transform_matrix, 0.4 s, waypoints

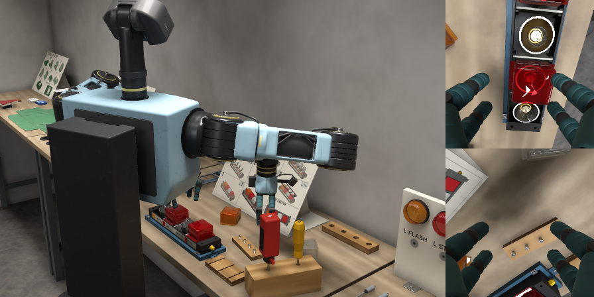R 386 -202 967, 0 0 -100, -91 -41 0, 66, tips 19 -41 131, 19 41 131, -19 41 131, -19 -41 131. L 352 79 971, -1 0 -100, -94 34 1, 66, tips 19 41 131, 19 -41 131, -19 -41 131, -19 41 131. Base. Camera -893 -786 1666, 82 47 -33, 49 -87 -1
right matrix: 0.406 -0.914 -0.001 0.386 -0.914 -0.406 0.000 -0.202 0.000 0.001 -1.000 0.967; gripper: 0.066; thumb: 0.019 -0.041 0.131; index: 0.019 0.041 0.131; middle: -0.019 0.041 0.131; ring: -0.019 -0.041 0.131
left matrix: -0.338 -0.941 -0.006 0.352 -0.941 0.338 0.004 0.079 -0.002 0.007 -1.000 0.971; gripper: 0.066; thumb: 0.019 0.041 0.131; index: 0.019 -0.041 0.131; middle: -0.019 -0.041 0.131; ring: -0.019 0.041 0.131
base: 0.000 0.000 0.000

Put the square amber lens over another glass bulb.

right matrix: 0.406 -0.914 -0.002 0.387 -0.914 -0.406 0.001 -0.203 -0.002 0.001 -1.000 0.966; ring: -0.019 -0.043 0.131
left matrix: 0.188 -0.982 0.001 0.484 -0.982 -0.188 0.005 -0.030 -0.005 -0.001 -1.000 0.942; gripper: 0.067; thumb: 0.019 0.042 0.131
